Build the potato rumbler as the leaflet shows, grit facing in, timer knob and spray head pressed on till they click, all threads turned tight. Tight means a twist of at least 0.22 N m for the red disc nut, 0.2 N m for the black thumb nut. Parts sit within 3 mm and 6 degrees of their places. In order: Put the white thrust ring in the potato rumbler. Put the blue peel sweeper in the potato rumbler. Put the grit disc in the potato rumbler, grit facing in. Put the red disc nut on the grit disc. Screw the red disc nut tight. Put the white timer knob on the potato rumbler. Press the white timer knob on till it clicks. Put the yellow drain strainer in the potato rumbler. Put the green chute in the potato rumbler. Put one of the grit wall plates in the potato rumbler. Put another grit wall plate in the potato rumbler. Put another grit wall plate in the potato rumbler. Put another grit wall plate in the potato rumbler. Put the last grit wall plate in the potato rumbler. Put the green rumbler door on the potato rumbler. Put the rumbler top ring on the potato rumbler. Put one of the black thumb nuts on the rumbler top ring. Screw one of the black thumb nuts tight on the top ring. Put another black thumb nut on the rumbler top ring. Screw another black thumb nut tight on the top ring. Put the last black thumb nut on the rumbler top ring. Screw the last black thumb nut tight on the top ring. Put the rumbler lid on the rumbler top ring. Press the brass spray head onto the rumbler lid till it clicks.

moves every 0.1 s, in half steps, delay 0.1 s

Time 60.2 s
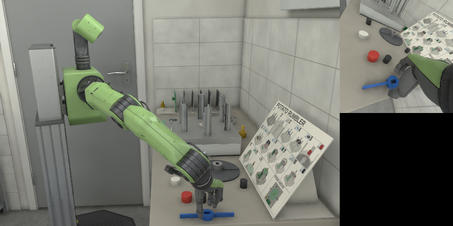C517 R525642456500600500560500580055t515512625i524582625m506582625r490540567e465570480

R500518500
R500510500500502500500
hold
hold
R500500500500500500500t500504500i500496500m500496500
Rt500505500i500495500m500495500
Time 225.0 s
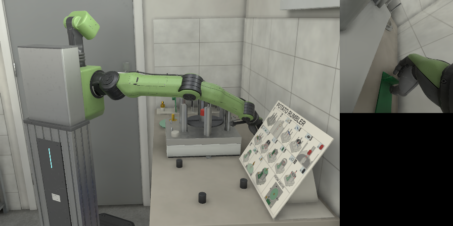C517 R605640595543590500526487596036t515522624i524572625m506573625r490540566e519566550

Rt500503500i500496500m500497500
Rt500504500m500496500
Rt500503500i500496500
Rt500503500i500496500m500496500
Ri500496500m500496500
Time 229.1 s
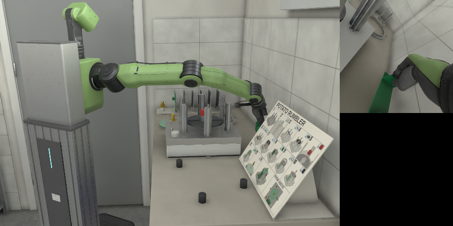C517 R606618595534594504523488597000t515539623i524550625m506552625r490542556e520551555

R498454500e500454500
R496466500e500458498
R496482500
hold
hold
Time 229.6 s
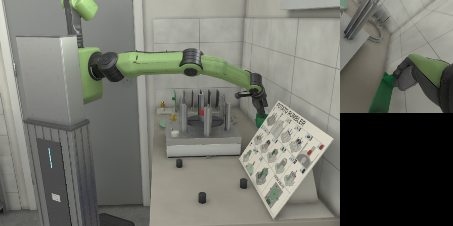C517 R605611595535594504523488597000t515539623i524550625m506552625r490542556e520542554

hold
hold
R488492522500492500500t508548465r500501500
R477488548500484500500
R461484577500474498500
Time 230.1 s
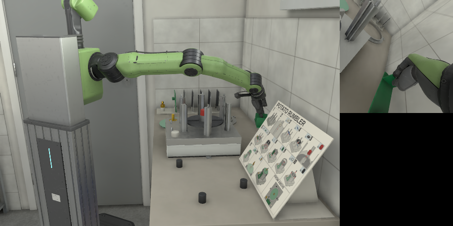C517 R604610597534594505520488597000t515539623i524550625m506552625r490543556e520542555

R447480597500466498500
R437474601502462498500
R431472599502460498500
R425468595502460498500
R421468589502462498500
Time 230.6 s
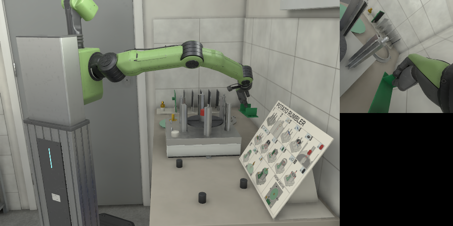C517 R590604622533593516488487598000t515539623i524550625m506552625r490543556e520535560

R417464585504464496500
R415462581504464496500
R409460575504464496500
R405460569504466498500
R403458565504470498500i490469480
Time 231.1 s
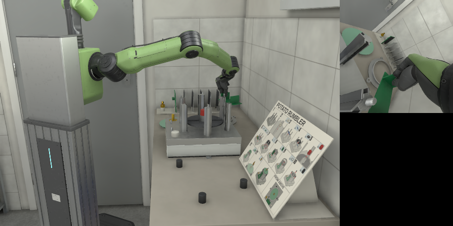C517 R565594646528591530454485588000t515539623i524550625m506552625r490543556e519524565

R401458559502474500500
R399458555500480500500
R397456549500484500500
R391456545500488502500
R388456537500490502500
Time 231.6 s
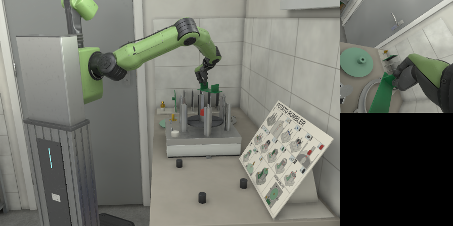C517 R538583661523591534440486578000t515539623i524550625m506552625r490543556e514510569

R386458532
R390458523
R406468513500500502500
R432478505
R464488500
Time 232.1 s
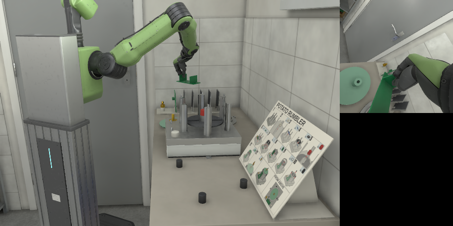C517 R512574666522591534438486577000t515539623i524550625m506552625r490543556e507499570

hold
hold
hold
hold
B493500501
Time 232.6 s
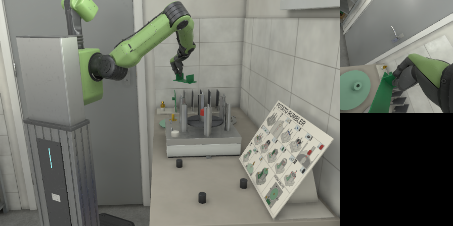C517 R511573666521591535438485577000t515539623i524550625m506552625r490543556e506499569

B481500503
B468500505
R494494492 B456500507
Rt508547466m497474482 B446500508
B439499510
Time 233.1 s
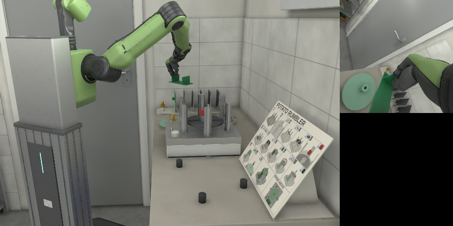C517 R502574652521591535437485576000t515539623i524550625m506552625r490543556e498499555

B435499511
B434499509
B436500508
B441500508
B450500508
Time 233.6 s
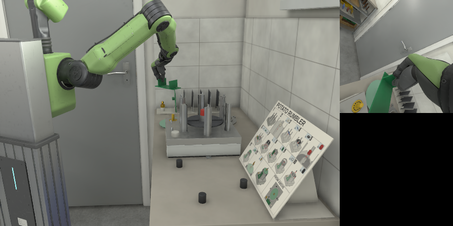C517 R486573627520591536434485574000t515539623i524550625m506552625r490543556e487499533

B460500507
B472500505
B485500503
hold
hold
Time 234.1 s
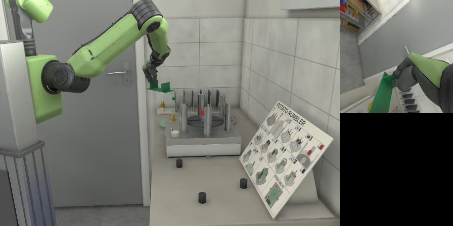C517 R478573615519591536433485573000t515539623i524550625m506552625r490543556e480499518

hold
hold
hold
hold
hold
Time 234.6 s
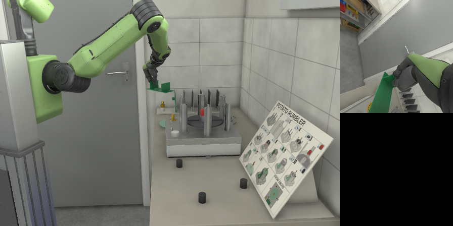C517 R479573615519591536433485573000t515539623i524550625m506552625r490543556e480499519

hold
Ri490469479
hold
R502504502500502500500
R510520506500512500500
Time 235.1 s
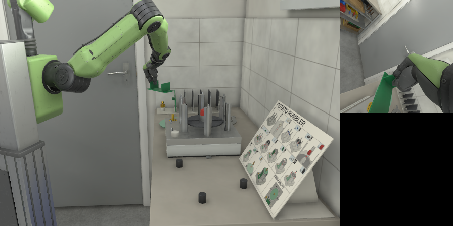C517 R479573615519591536433485573000t515539623i524550625m506552625r490543556e480499518

R520542512498524502500
R532568514498538502500
R542586509498548502500
R546598501498554502500
R548596491500554500500
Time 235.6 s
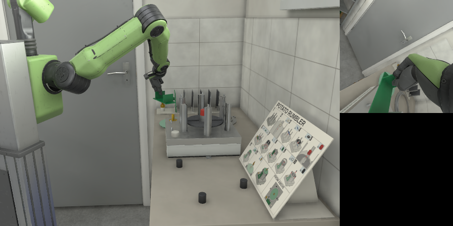C517 R487589617527592528458485590000t515539623i524550625m506552625r490543556e483503524

R544584483502548496500
R536568480502542496500
R526550482500532496500
R516534486500522496500
R510522490500514496500
